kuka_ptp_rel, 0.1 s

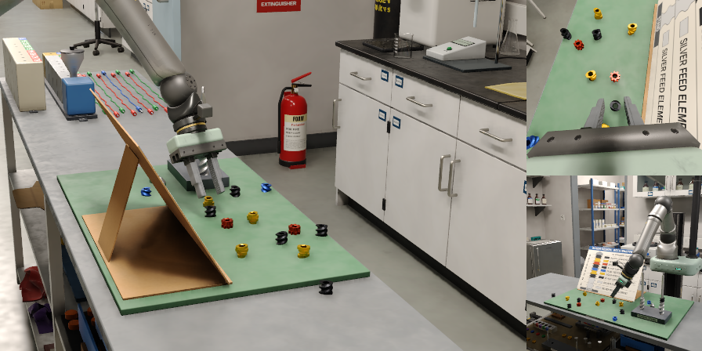R joints -15 52 -17 98 -38 30 -67, 606 -95 69, 14 -51 -85, -97 -26 0, 35. Torso joints 588. Base. Camera 97 -1693 661, 35 88 -32, 93 -36 1

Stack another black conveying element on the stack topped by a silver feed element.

PTP_REL {A1 -0.27, A2 1.10, A3 -0.22, A4 -0.23, A5 -0.11, A6 -0.66, A7 0.73}
